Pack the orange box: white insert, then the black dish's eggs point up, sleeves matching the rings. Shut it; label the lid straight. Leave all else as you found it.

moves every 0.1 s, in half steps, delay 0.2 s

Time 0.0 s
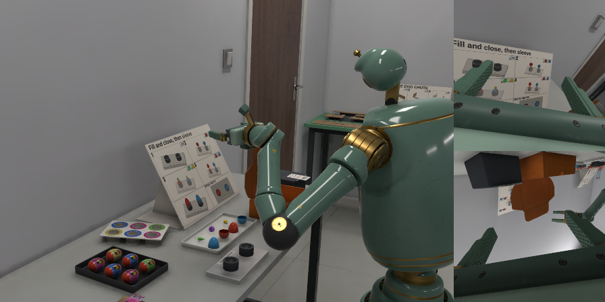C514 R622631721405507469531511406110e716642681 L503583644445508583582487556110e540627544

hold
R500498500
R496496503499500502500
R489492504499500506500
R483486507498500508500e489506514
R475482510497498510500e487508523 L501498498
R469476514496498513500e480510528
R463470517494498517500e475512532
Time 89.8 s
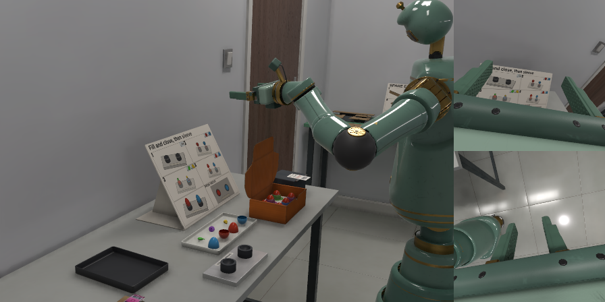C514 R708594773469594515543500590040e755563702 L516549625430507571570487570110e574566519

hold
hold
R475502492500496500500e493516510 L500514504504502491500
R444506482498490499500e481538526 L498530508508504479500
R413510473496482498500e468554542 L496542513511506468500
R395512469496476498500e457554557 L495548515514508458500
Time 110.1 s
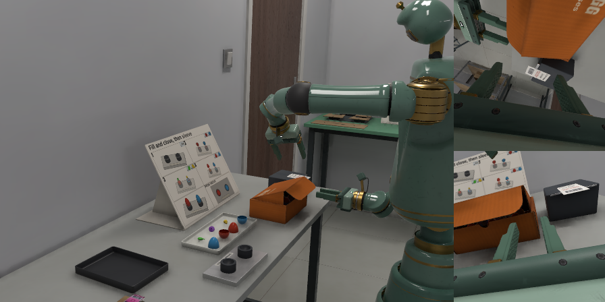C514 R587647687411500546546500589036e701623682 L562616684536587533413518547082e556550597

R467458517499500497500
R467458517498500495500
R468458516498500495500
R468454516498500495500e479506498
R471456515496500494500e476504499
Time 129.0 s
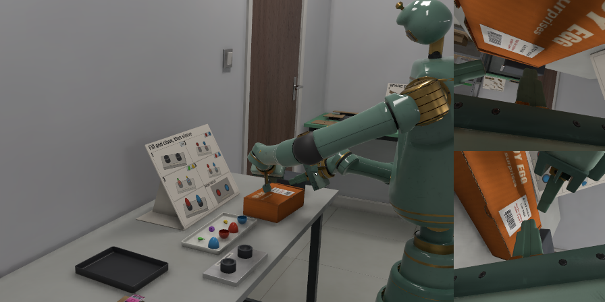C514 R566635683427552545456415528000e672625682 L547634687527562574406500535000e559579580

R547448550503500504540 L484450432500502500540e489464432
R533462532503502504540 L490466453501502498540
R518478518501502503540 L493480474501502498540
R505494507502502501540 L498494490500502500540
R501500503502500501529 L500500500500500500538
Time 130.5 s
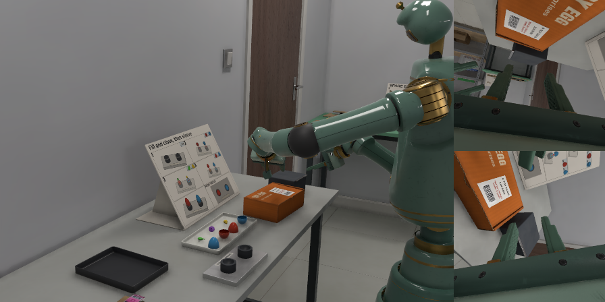C514 R574624683427550546458414527015e676625679 L549626682528561574406500535025e557576576

R474542476 L505564512
R474552494 L503564504
R476552508 L502554501
R475552515 L500538500
R472548517 L500522500
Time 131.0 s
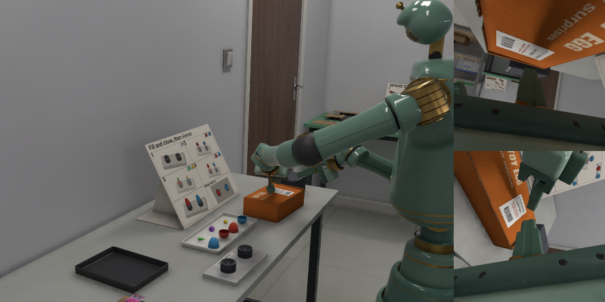C514 R567634676427550547458413527000e671625678 L552642687529561574407501536000e562585583

R468542520 L501510498
R468534520 L501506498
R474526516
R484516510 L501506498
R494508504e492498512
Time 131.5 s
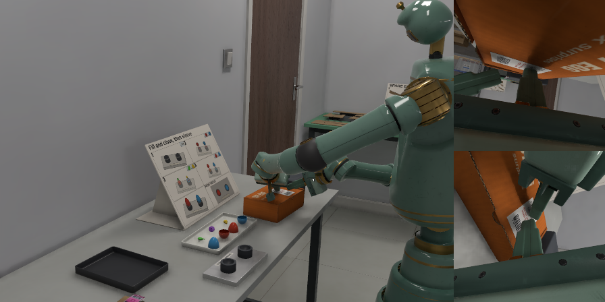C514 R559646682427550547458413527000e666624682 L551645687528561574407500536000e564587584

R497500501
L501506498497500501500
R500500500
hold
hold
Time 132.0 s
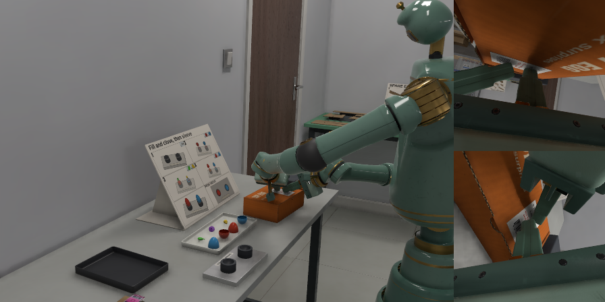C514 R558647683427550547458413527000e664623684 L551645687528561574407500535000e564587584

hold
R500502500
R500504500
R500504500
R504504497
R509504495
R513504491
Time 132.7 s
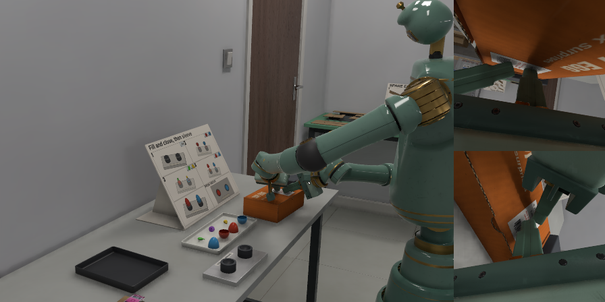C514 R558648682427550547458413527000e665623684 L552645687528561574406500535000e564587584

R516504490
R516504490
R515504492
R512504493
R512504495
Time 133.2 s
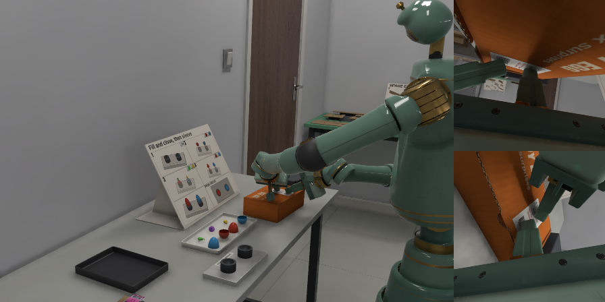C514 R560648681427549547458413527000e667624683 L551645687528561574407500535000e564587584

R509504495
hold
hold
hold
R503476499 L501480498
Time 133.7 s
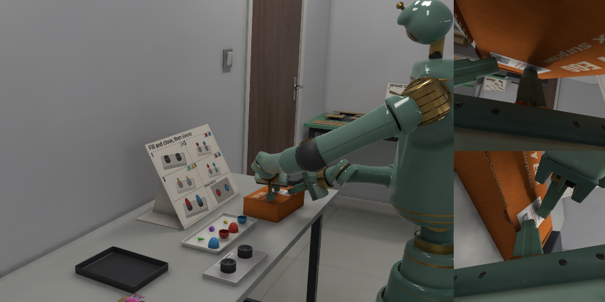C514 R562648680427549547458413527000e668624682 L551645687528561574407500535000e564587584

R508448502496500498500 L499452493
R529428518494500499500 L492424471e469450454
R553428537494500499500 L487418445e469444431
R561430557 L483422425e478450418
R557438566502502501540 L479434419500502500540e487460416
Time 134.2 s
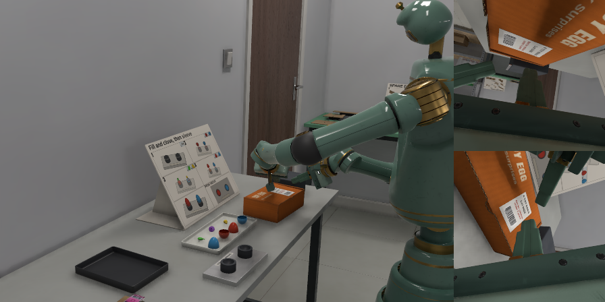C514 R568634683427552544457415530000e674625683 L549632681527562574406500535000e558578575

R546448551506502501540 L482450431501502498540e495470433
R534460530507502499540 L488466452501502498540
R518476513506502501540 L493480474500500500540
R507492504502500501540 L500494491500500500540
R502498501500500500531 L502500501500500500538
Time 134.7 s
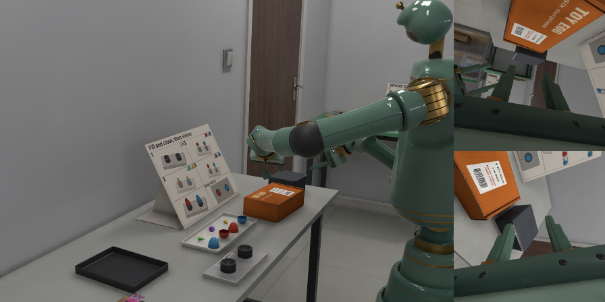C514 R579622694427550546458414527079e681625688 L545620666527562574406499535072e556570559

R499500502
hold
hold
hold
hold
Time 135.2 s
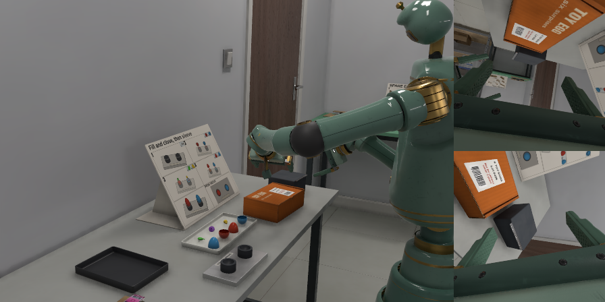C514 R579622694427550546457414527110e681625688 L545620666527562574406499535110e556570559

hold
hold
hold
hold
hold
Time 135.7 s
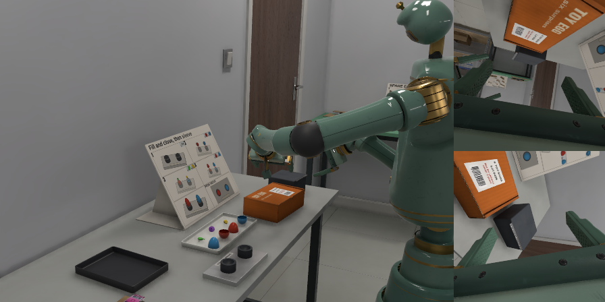C514 R579622694427550546457414527110e681625688 L545620666527562574406499535110e556570559

done
